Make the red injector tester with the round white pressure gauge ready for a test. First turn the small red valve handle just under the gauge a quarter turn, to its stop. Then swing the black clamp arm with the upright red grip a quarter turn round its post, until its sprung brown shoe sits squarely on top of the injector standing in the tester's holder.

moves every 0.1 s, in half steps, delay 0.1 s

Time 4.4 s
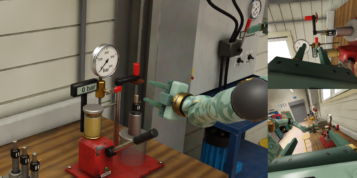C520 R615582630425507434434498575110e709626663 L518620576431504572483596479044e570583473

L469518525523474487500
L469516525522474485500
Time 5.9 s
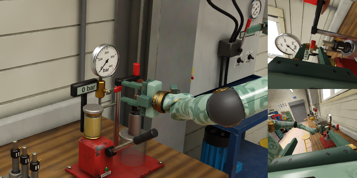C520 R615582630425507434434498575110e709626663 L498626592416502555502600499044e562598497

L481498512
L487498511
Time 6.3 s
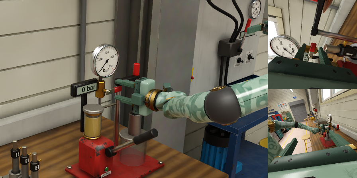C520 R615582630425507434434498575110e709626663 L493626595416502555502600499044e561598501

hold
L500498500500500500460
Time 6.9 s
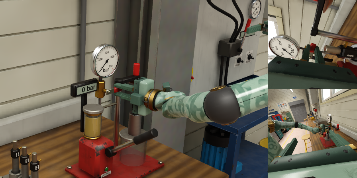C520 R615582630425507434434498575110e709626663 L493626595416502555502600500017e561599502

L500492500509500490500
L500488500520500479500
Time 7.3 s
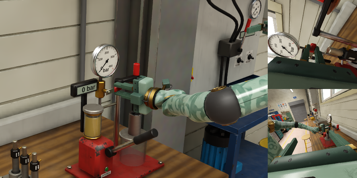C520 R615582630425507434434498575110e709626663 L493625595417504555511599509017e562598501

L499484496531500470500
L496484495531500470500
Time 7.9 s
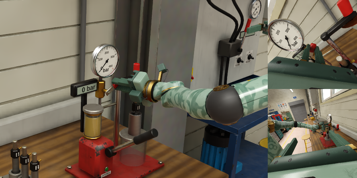C520 R615582630425507434434498575110e709626663 L492621594419510557538584539017e562597498

L493488492531500470500
L493488492531502470500
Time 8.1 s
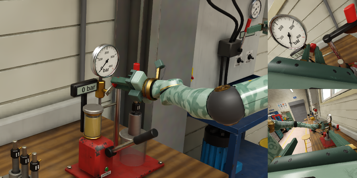C520 R615582630425507434434498575110e709626663 L491620593420512559546575548017e562596496

L492490490531502470500
L492492490531502470500
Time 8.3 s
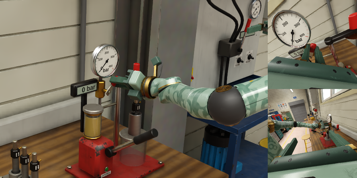C520 R615582630425507434434498575110e709626663 L491619592421514560553564555017e562596495

L490492491531502470500
L490494491531502470500
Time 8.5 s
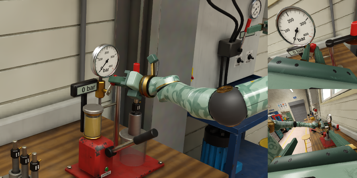C520 R615582630425507434434498575110e709626663 L490618592423515562559552562017e563596494

L489494489531502470500
L489496489531502470500e502492488
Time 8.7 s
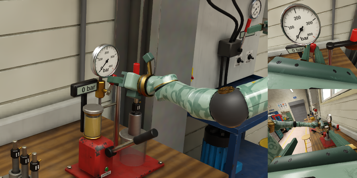C520 R615582630425507434434498575110e709626663 L489617591424516563564539567017e563596493

L489498489531502470500
L489498489531502470500
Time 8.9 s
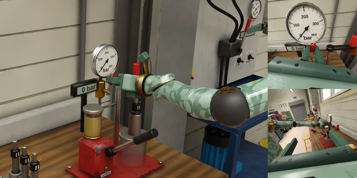C520 R615582630425507434434498575110e709626663 L488617590426516565567525570017e563596492

L489500489531502470500
L489502489529502471500
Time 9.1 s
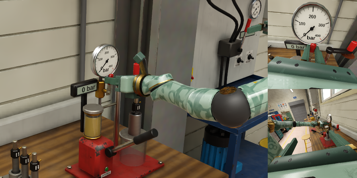C520 R615582630425507434434498575110e709626663 L487616589428516567569511572017e564595491

L490502491526502474500
L491504493523500478500
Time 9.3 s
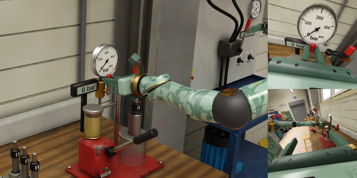C520 R615582630425507434434498575110e709626663 L486616588429516569570498572018e564596490

L493502492517500483500
hold
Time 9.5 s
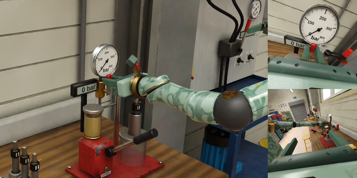C520 R615582631425507434434498575110e710626663 L486616588430516570569490571019e565597490

hold
L491502493
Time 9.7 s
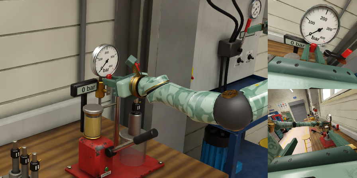C520 R615582631425507434434498575110e710626663 L486616588431516570570489571019e565597490

hold
hold
L493502492506500493524
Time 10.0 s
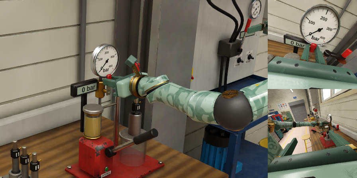C520 R615582631425507434434498575110e709626663 L486616588431516570570489571019e565597490

hold
L497504497
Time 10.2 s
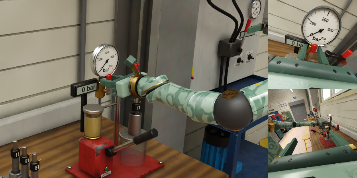C520 R615582630425507434434498575110e709626663 L485616587431516570569487571043e565597490

L500502500501500497500
L506498500
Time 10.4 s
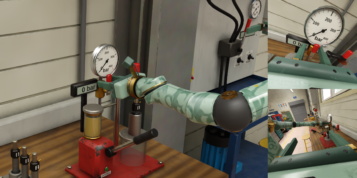C520 R614582630425507434434498575110e709626663 L485616586431516571569485571043e565597490

R502500499 L523496487499498496500
L542494475494496491516
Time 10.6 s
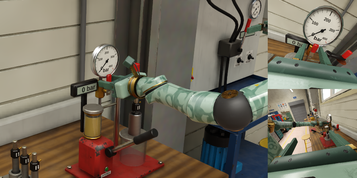C520 R615582631425507434434498575110e710626663 L486616587431516570569485571043e565597490

L559492481489492483500
R502498499 L569492496485488474500
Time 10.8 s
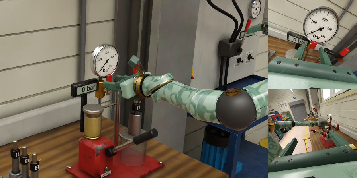C520 R615582630425507434434498575110e710627663 L491616584430521569567484573059e565594486

L570492519481484469500
L565490539480484467500
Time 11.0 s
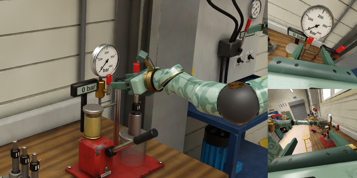C520 R615582630425507434434498575110e709626663 L498615584430532564561482577059e565589483

L557484551481484469500
L550480555479482469500
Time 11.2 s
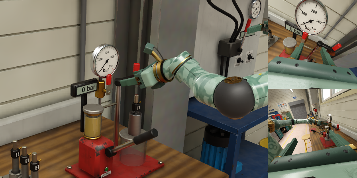C520 R615582630425507434434498575110e710626663 L504614588430544557554480582059e563588486

L543474560479480469500e469488596
L538472562482480471500e473478610
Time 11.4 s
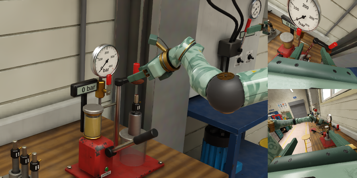C520 R615582630425507434434498575110e709626663 L509612594432555549547481586059e560588494

L531470563483480472500
L527472562480478471500
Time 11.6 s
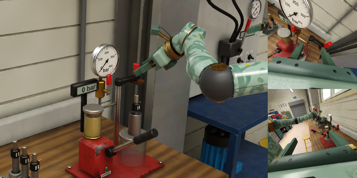C520 R615582630425507434434498575110e709626663 L513609601436565540538482591059e557586505

L523470562479478474500
L519468564479478474500
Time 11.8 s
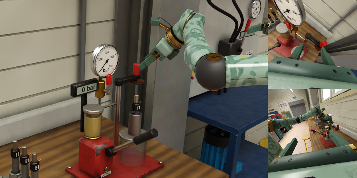C520 R615582630425507434434498575110e709626663 L515606608440574531529485594059e556583518

L515470565480476476500
L508476564480476478500
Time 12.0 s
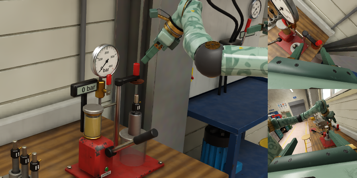C520 R615582630425507434434498575110e709626663 L516603614445581520521490597059e557579531

L500490549482480481500
L494506533486484486500
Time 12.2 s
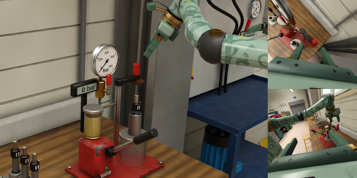C520 R615582630425507434434498575110e709626663 L517601621451587510512495599059e560574545

L493510514493492492500
L494504502
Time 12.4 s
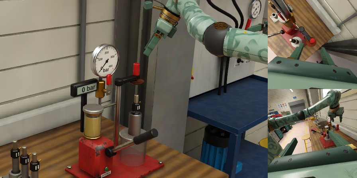C520 R615582630425507434434498575110e710626663 L517602625455589503507500600059e565571555

hold
hold
